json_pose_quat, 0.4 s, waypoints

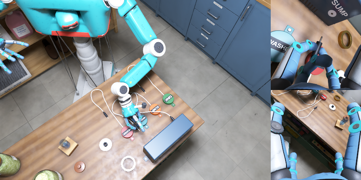R 387 -142 328, 24 81 -54, 78 -49 -39, 126, tips 0 -73 123, 72 0 123, 0 72 123, -72 0 123. L 583 409 67, 61 42 -67, 53 41 74, 66, tips 0 97 106, 5 0 120, 0 17 79, -14 0 126. Base. Camera 885 437 1086, -44 -4 -90, -8 100 -1
{"right": {"position": [0.387, -0.142, 0.328], "rotation": [0.371, -0.809, -0.339, -0.304], "gripper": 0.126, "thumb": [0.000, -0.073, 0.123], "index": [0.072, 0.000, 0.123], "middle": [0.000, 0.072, 0.123], "ring": [-0.072, 0.000, 0.123]}, "left": {"position": [0.583, 0.409, 0.067], "rotation": [0.196, 0.411, 0.818, 0.353], "gripper": 0.066, "thumb": [0.000, 0.097, 0.106], "index": [0.005, 0.000, 0.120], "middle": [0.000, 0.017, 0.079], "ring": [-0.014, 0.000, 0.126]}, "base": [0.000, 0.000, 0.000]}

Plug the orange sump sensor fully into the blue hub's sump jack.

{"left": {"position": [0.611, 0.421, 0.063], "rotation": [0.198, 0.415, 0.817, 0.348], "thumb": [0.000, 0.098, 0.106], "index": [-0.006, 0.000, 0.114], "ring": [-0.001, 0.000, 0.119]}}
